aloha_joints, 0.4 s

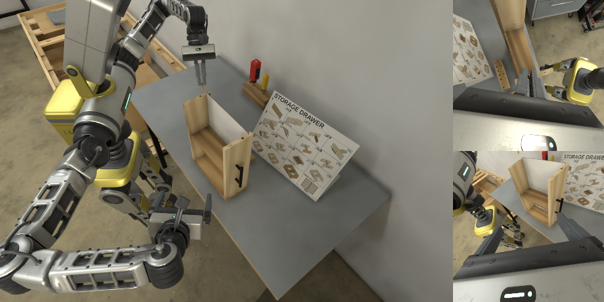R joints 35 102 -29 98 -19 89 99, 330 -344 412, 4 87 -48, 100 -7 -4, 110. L joints 128 56 -98 118 131 -68 -21, 354 98 429, 7 -56 -83, -99 -12 0, 6. Torso joints 477. Base. Camera 432 -636 1001, 1 60 -80, 100 -1 0
[2.226, 0.975, -1.719, 2.057, 2.291, -1.186, -0.374, 0.06, 0.615, 1.776, -0.508, 1.703, -0.329, 1.548, 1.731, 1.00, 0.477, 0.000, 0.000, 0.000]

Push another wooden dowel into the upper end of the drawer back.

[2.192, 1.006, -1.725, 2.121, 2.263, -1.159, -0.385, 0.00, 0.616, 1.776, -0.509, 1.704, -0.329, 1.547, 1.730, 1.00, 0.477, 0.000, 0.000, 0.000]
